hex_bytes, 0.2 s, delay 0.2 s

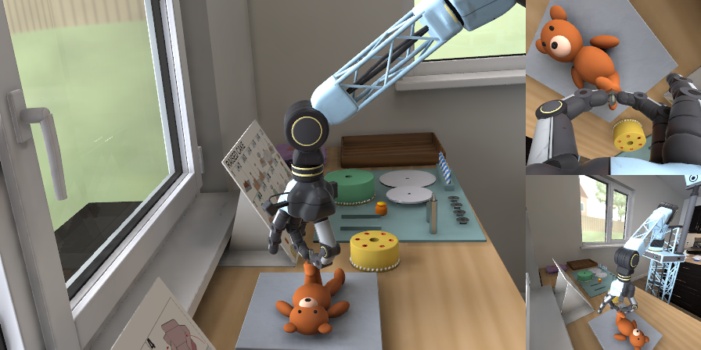R 52 515 1006, -2 100 2, -49 -3 87, 12, tips 0 -21 158, 30 96 176, 0 15 160, -30 95 176. Camera 1398, -3 31 95, 100 9 0

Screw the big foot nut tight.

7F580180D7FF7DBC80FFF800800800800800800800800800800800800
